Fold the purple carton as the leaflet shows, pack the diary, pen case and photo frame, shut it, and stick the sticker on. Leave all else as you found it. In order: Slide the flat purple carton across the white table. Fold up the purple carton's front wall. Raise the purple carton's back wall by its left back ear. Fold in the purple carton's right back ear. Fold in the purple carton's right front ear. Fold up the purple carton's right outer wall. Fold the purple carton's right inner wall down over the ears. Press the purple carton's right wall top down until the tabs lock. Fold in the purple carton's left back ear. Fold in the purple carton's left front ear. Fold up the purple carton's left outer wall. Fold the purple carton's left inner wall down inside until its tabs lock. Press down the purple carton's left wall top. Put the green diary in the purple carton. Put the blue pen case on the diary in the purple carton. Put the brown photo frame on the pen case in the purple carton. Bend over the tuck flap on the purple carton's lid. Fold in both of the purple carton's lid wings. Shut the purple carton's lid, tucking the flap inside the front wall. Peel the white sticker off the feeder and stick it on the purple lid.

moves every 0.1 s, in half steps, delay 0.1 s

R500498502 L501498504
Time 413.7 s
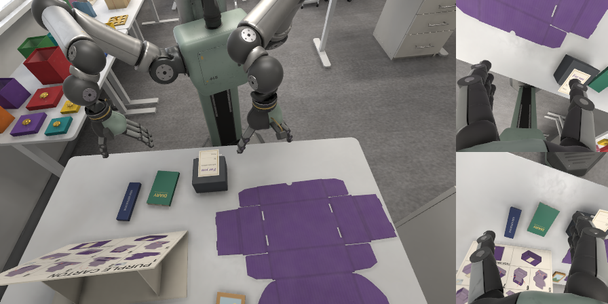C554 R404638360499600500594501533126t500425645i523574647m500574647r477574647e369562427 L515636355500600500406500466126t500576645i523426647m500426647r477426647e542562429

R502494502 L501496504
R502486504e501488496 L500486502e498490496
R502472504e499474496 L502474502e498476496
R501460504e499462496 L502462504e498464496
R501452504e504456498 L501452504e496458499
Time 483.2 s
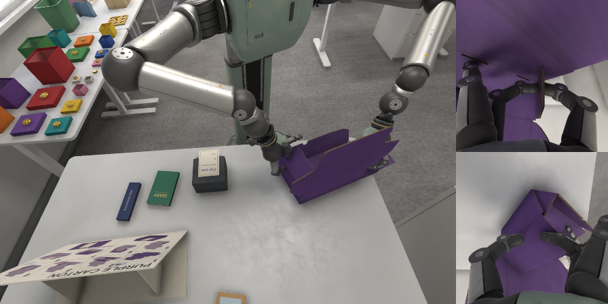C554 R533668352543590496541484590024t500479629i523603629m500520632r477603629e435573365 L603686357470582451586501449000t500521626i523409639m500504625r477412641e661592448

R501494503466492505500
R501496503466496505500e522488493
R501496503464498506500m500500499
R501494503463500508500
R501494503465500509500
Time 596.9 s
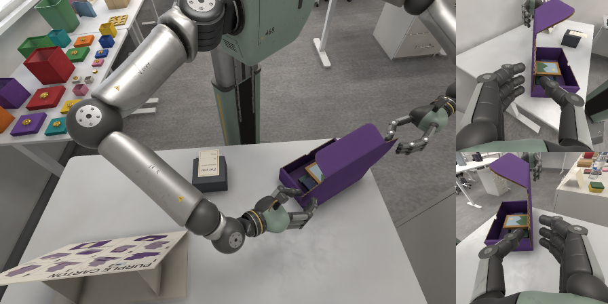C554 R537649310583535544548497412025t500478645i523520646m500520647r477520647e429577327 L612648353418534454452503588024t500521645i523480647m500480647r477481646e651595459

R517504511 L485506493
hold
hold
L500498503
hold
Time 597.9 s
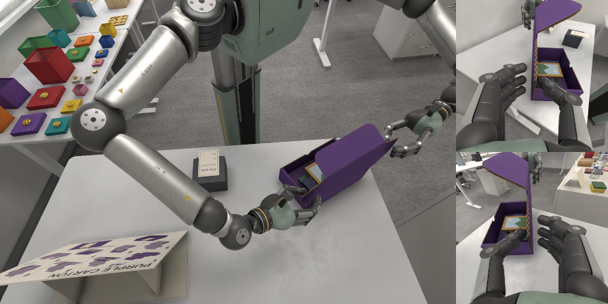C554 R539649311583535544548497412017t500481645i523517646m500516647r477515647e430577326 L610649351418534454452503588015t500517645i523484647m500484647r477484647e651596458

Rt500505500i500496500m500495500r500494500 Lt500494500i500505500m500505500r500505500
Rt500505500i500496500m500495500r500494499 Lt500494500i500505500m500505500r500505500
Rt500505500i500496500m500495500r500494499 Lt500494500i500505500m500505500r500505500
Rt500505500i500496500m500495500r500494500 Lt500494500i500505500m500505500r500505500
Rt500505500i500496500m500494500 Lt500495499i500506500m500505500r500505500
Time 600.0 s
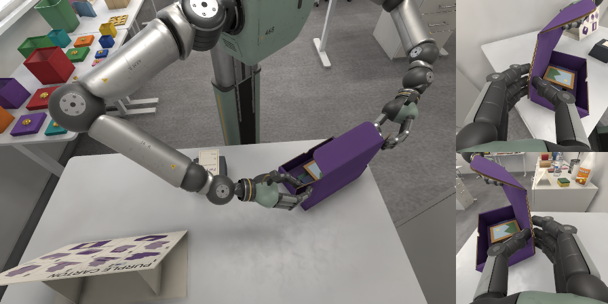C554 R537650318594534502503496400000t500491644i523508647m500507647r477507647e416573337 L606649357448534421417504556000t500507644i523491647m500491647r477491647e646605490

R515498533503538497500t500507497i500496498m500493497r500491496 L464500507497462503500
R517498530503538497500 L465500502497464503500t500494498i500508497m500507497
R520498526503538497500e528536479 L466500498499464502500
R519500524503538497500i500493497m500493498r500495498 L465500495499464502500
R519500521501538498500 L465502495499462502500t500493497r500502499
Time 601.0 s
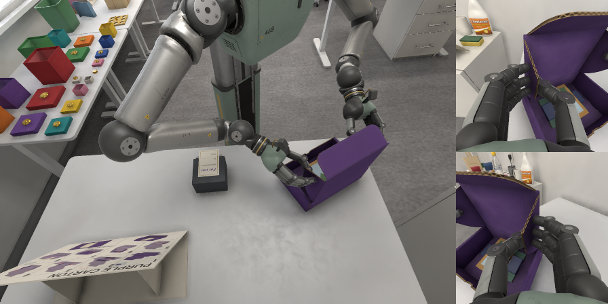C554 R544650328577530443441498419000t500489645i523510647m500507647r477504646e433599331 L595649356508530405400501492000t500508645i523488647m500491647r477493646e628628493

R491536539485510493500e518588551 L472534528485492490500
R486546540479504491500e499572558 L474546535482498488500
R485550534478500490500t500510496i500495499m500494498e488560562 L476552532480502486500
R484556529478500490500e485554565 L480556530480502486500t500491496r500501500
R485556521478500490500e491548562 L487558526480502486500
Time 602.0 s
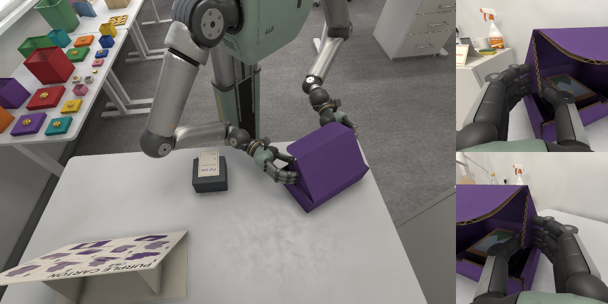C554 R538665340574502432433488427000t500489645i523508646m500507648r477505647e436627354 L588665368518501402402511482000t500509646i523490646m500491647r477492646e610638499

hold
Lt500495498i500503499m500503499r500501500
L496500499t500501500i500501500m500501500r500501500
Ri500496499r500493497 L494498501i500499500m500499500r500499500
Lt500501500
L496498499i500499500m500499500r500498500
L497496500t500501500m500499500
L490496512t500505500i500496500m500495500r500494500
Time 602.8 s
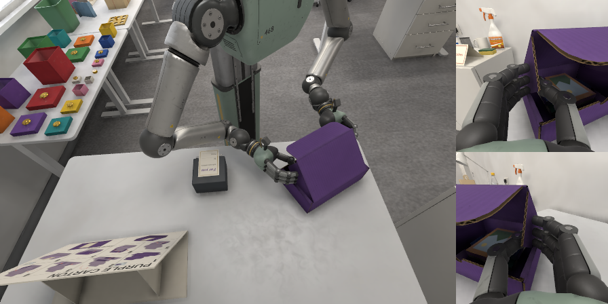C554 R538665340574502432433488427000t500489645i523508646m500507648r477505647e436627354 L587665368518502402402511483004t500510646i523487647m500489647r477491647e610637500

L481498533t500509499i500492500m500491499r500491500
L472500550t500511499i500488499m500488499r500489500
L469498557t500512499i500488499m500489499r500488500
L487500557498506499500t500512500i500489500m500489500r500488500
L518500554498518499500t500512500i500490500m500490500r500488500e555448534
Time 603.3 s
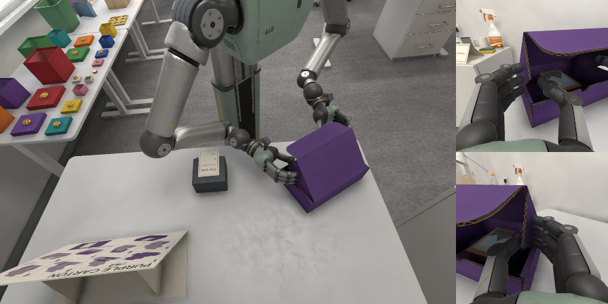C554 R538665339574502432433488427000t500489645i523508646m500507648r477505647e436627354 L582664379517502401402511483028t500522645i523475646m500476646r477478647e610634508

L547500546500528500500t500513500i500489501m500489501r500488500e585424528
L562498538502534501500t500513499i500489500m500489500r500488500
L555496521503536500500t500511500i500490500m500490500r500490500
L541494500506536499500i500495500m500494500r500494500
L530492486508536499500t500504500
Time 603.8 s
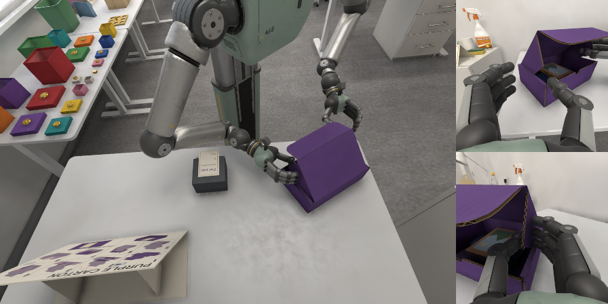C554 R538665340574502432433488427000t500489645i523508646m500507648r477505647e436627354 L593664388489504401401512511060t500539645i523460646m500461647r477461647e630614513

L527490483510536498500i500501500
L527490483511536496500
L527492483511536499500
L527490483511536499500
L527490483510536498500
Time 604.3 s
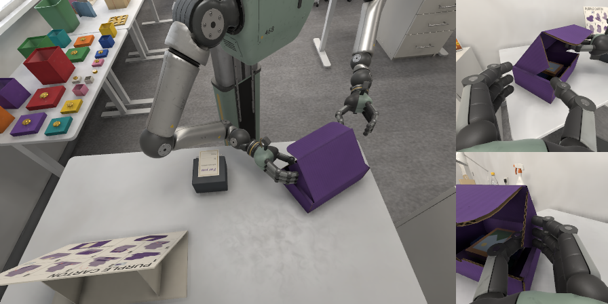C554 R538665340574502432433488427000t500489646i523508646m500507648r477505647e436627354 L599662384461512409409511541064t500541645i523460647m500460647r477460647e639605509

L527490483510536498500
L525492482510536498500
L520484482512534494500
Ri500498499m500493497r500492496 L508472484513528490500
L490454487514520483500
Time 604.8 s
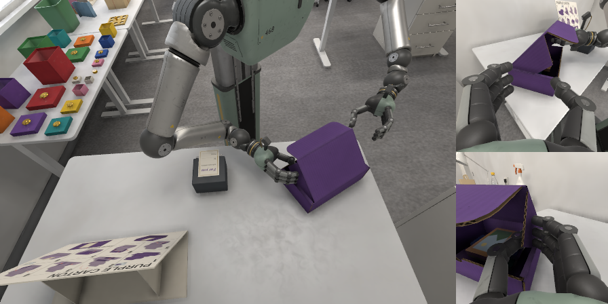C554 R538665340574502432433488427000t500489645i523508646m500507648r477505647e436627354 L605660379434521428428507569064t500541645i523460647m500460647r477460647e646601498

L471434492516514474500e523452488
L457426493518508468500e522450489
L449430490518506468500e519462477
L442446479518506468500e518480450
L431474467520506470500e517498416
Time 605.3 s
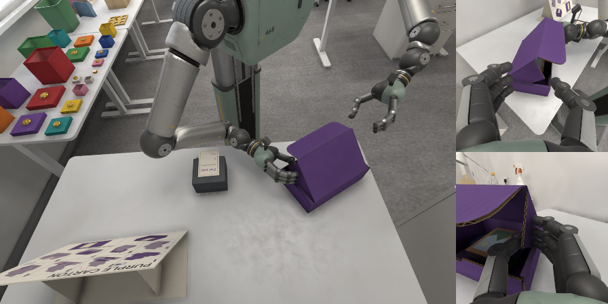C554 R538665340574502432433488427000t500489646i523508646m500506647r477505647e436627354 L596643376435550442439512578064t500541645i523460647m500460647r477460647e652589490

L419492460522504469500
L418498459524504471500
L426502461526504475500
L445512466528504481500
L463520475523502485500
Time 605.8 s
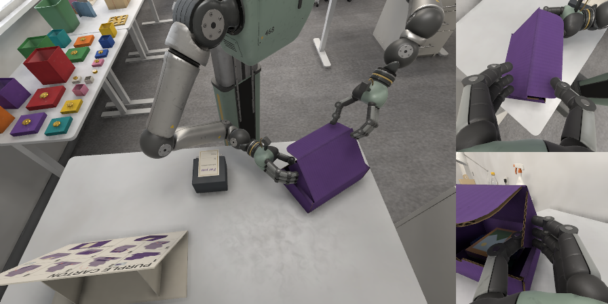C554 R538665340574502432433488427000t500489646i523508646m500506647r477505647e436627354 L579642367448574457445510583064t500541645i523460647m500460647r477460647e653590462

L477522484511502486500
L490524490497502485500
L500528490485500480500
L504524493483500483500
hold
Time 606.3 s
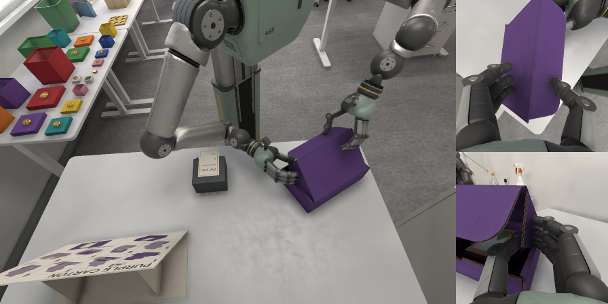C554 R538666340574502433433488427000t500489646i523508646m500506647r477505647e436627354 L574650361461583460448516584064t500542645i523460647m500460647r477460647e649592446

L500504500
hold
hold
hold
R502498501t500505498i500499500m500497498r500496498
R500496503t500499500i500499500m500499500r500499500e494500508
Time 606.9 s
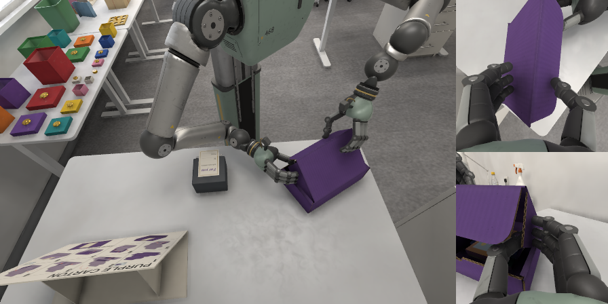C554 R538666340574502433433488427000t500489646i523508646m500506647r477505647e436627354 L574651361462583459448518584064t500542645i523460647m500460647r477460647e649592446

R502496504500500500500i500501500m500501500r500501500e490500512
R502496504e491500511
R502494504t500499500i500501500m500501500r500501500e492502509
R499494507i500501500m500501500r500501500e491502511
R492496522t500495500i500505500m500505500r500505500e485502521
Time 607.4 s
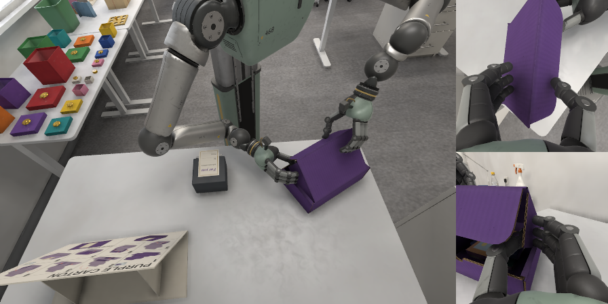C554 R538665340574502432433488427003t500488646i523510646m500508648r477507647e434628356 L574651361462583459448518584064t500542645i523460647m500460647r477460647e649592446

R481498536t500493500i500510500m500511499r500512499e478504536
R472500550t500491499i500515500m500513498r500514498e470504550
R467500550i500510500m500509499r500511499e464498551 L500500503498500499500
R457500534500492500500i500504500r500505500e454474527
R447500511498484499500i500499500m500501500r500501501e445446494
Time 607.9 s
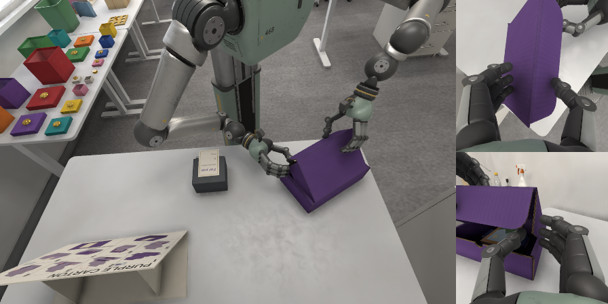C554 R533665349574502433433488426023t500480645i523523646m500520646r477520646e427628366 L574651361462583458448519584064t500542645i523460647m500460647r477460647e649592447

R436500487498474499500i500498500e441418468
R435500473498470499500e448408453 Lt500499500
R457498480500478500500
R487498494
R499498502
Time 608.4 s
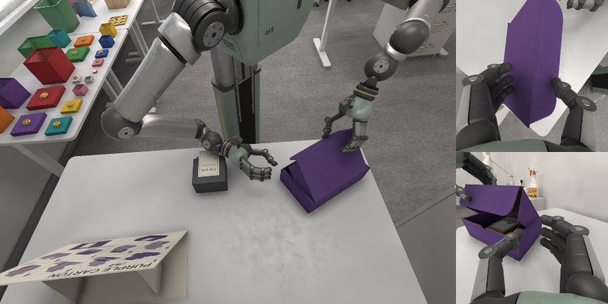C554 R518665347586503450450489414026t500478645i523522646m500521646r477521647e414609359 L574651361462583458448519584065t500542645i523460647m500460647r477460647e649592447

hold
hold
Lt500498500
R502498494499492504500t500503500i500497500m500497500r500497500
R506496479501478511500t500503499i500499500m500499500r500499500
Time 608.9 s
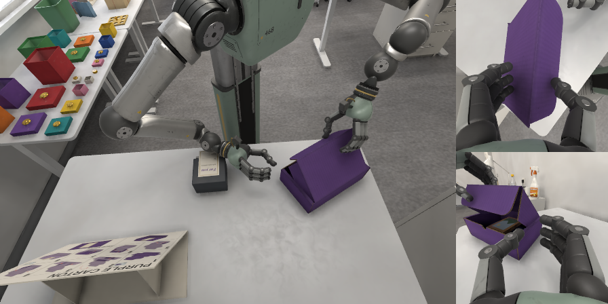C554 R518665347587503450451489414026t500478645i523521646m500521646r477521647e414609359 L574651361462583458448519584064t500542645i523460647m500460647r477460647e649592447

R509496466503470515500t500510497i500496499m500496499r500495499
R509496464505466517500t500501500i500499500m500498500r500499500 L500500500
R509494464503464518500t500504499i500498500m500498500r500497499
R509494466503464518500t500509497i500495499m500495499r500495498
R509494466503464518500t500498501i500499500m500500501r500501500
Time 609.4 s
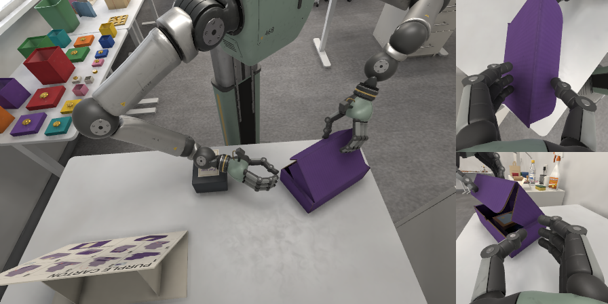C554 R521665338596517477479486403017t500483644i523518646m500518646r477517646e413591346 L574651361462583458448519584064t500542645i523460647m500460647r477460647e649592447

R508496465503466518500i500501501r500502501
R509496464503466518500i500502501 Lt500498501
R511496465503464518500m500501500
R511496465503464518500
R509496464502464520500 Lt500498500
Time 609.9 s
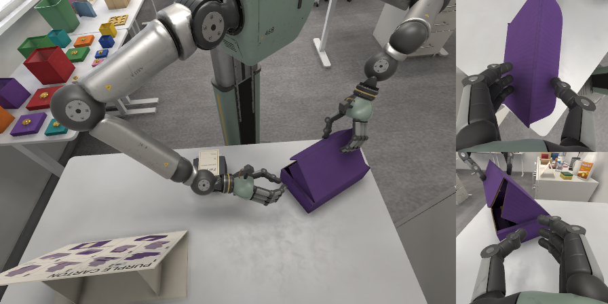C554 R523664327593535511516490402019t500481645i523518646m500518647r477518646e415576339 L574651361462583458448519584064t500542646i523460647m500460647r477460647e649592447

R509496464502464520500
R509496464502464520500
R515500463503468518500
R522502461503470518500
R539510455501478514500
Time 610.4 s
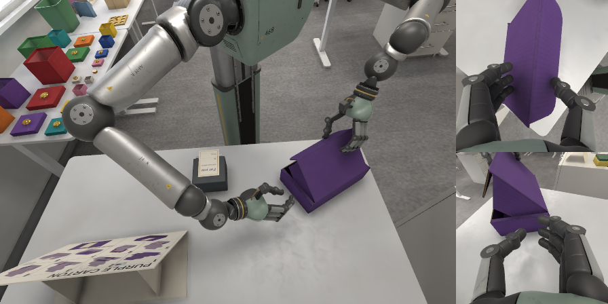C554 R526664317579548538545498411020t500481645i523518646m500518647r477518646e422584334 L574651361463583458448519584064t500541645i523460647m500460647r477460647e649592447

R566518448501488506500
R584528444500496503500 Lt500499499
R588530443
R587530447
R588526458
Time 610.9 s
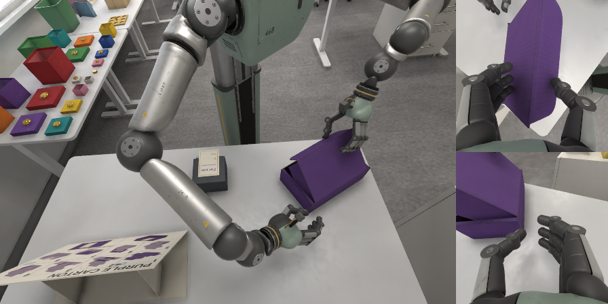C554 R544671302576549543549500413020t500481645i523518646m500518647r477518646e442599326 L574651361463583458448519584064t500542645i523460647m500460647r477460647e649592447

R588522487
R589518526
R592516555
R592514562e546530507
R591514559e552526506
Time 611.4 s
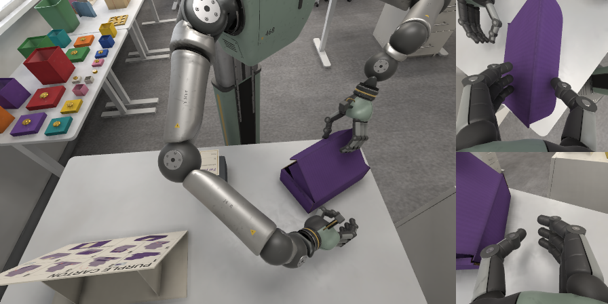C554 R571677307575550543549500413020t500481645i523518646m500518647r477518646e465608323 L574651361463583458448519584064t500542644i523460647m500460647r477460647e649592447

R594516559
R590516558 Lt500498501
R580512557
R564508555
R551506552
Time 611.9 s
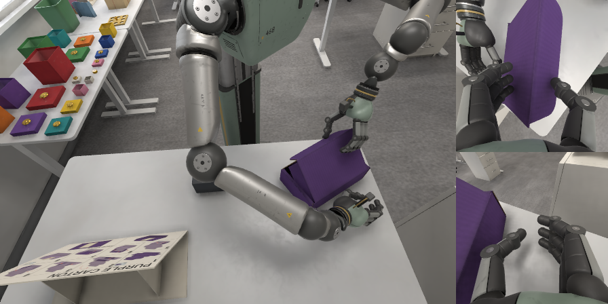C554 R594682322575550543549500413020t500481645i523518646m500518647r477518646e479616326 L574651361462583458448519584064t500542645i523460647m500460647r477460647e649592447

R534504538
R515500517
R502498504
hold
hold
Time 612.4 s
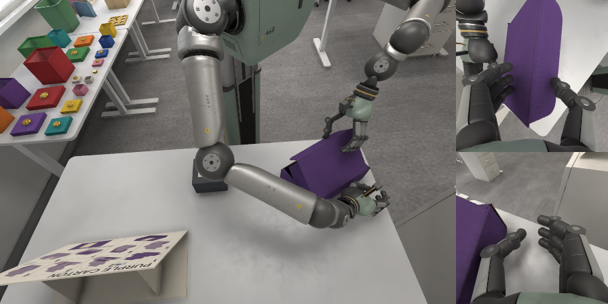C554 R598682326575550543549500413020t500481645i523518646m500518647r477518646e482618328 L574651361462583458448519584064t500541645i523460647m500460647r477460647e649592447

hold
hold
R497498503 Lt500499499
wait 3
R497498503e500508497 L505512497495498496500t500499500
L511524493492498494500
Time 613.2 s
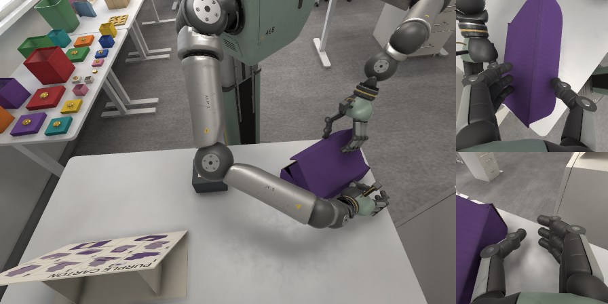C554 R598682326575550543549500413020t500481645i523518646m500518647r477518646e481618328 L574651360463583458448519583064t500542644i523460647m500460647r477460647e649593447

L508530494492498494500
R499496502t500499500 L505530494491498492500
L499534504485500490500r500501500
L493532515480500486500
L488530521482498488500t500498501
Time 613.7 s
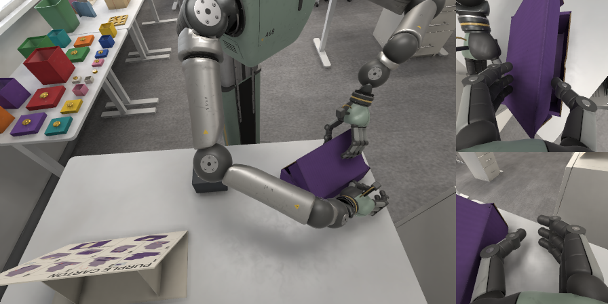C554 R598682326575550543549500413020t500481645i523518646m500518647r477518646e480619328 L576658359468581450449529581065t500542645i523460647m500460647r477458646e649598450

L488530524489498491500r500504500
L490522522502500501500r500506500
L489512520512500510500t500496500i500501500m500501500r500505500
L492506516525500517500t500493499i500503500m500503500r500508500
L496504512529500524500t500494499r500510500
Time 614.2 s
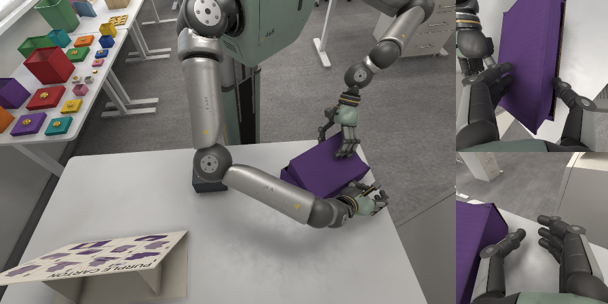C554 R598682326575550543549500413020t500480645i523518646m500518647r477518646e480619328 L573663364470580448449533580065t500543645i523460647m500460647r477450646e648602454

L498504506531500525500
L499506504531500525500t500496500r500509501e499488473
L499512504528500523500t500494500i500502500m500502500r500511501
L499518504522500520500t500493499m500503499r500512500
L499512504514498514500t500504500i500497500m500498500
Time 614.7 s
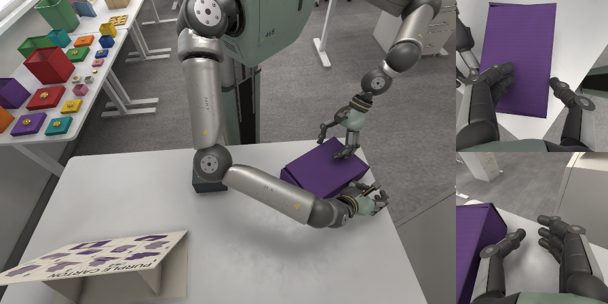C554 R598682326575550543549500413020t500480645i523518646m500518647r477518646e480619328 L573664365454583468446502584056t500537645i523463647m500463647r477452647e648600449

Lr500508500
Lm500496500r500508500
Lt500503500r500509501
R496498499t500498500i500502500m500502500r500502500 L497504507t500498500i500502500m500502500r500505501
R482494480t500495500i500505500m500505500r500505500 L499484507t500494500i500506500m500506500r500506500
